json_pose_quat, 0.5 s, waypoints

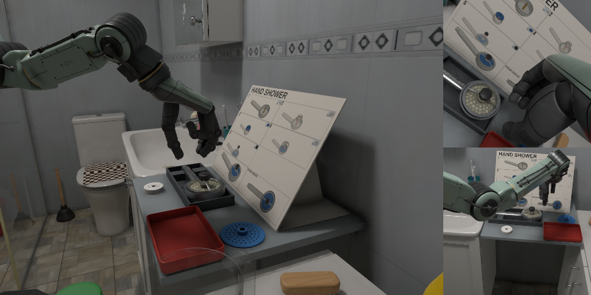R 775 -249 156, 0 0 -100, 93 36 0, 33, tips 20 30 149, 30 82 150, 8 83 150, -13 48 80. Base. Camera 795 -883 342, 7 96 -28, 100 -8 -2
{"arm": {"position": [0.775, -0.249, 0.156], "rotation": [0.001, 0.567, 0.823, -0.001], "gripper": 0.033, "thumb": [0.020, 0.030, 0.149], "index": [0.030, 0.082, 0.150], "middle": [0.008, 0.083, 0.150], "ring": [-0.013, 0.048, 0.080]}, "base": [0.000, 0.000, 0.000]}

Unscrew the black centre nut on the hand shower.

{"arm": {"position": [0.795, -0.178, 0.156], "rotation": [0.002, 0.531, 0.847, 0.002]}, "base": [0.000, 0.000, -0.083]}
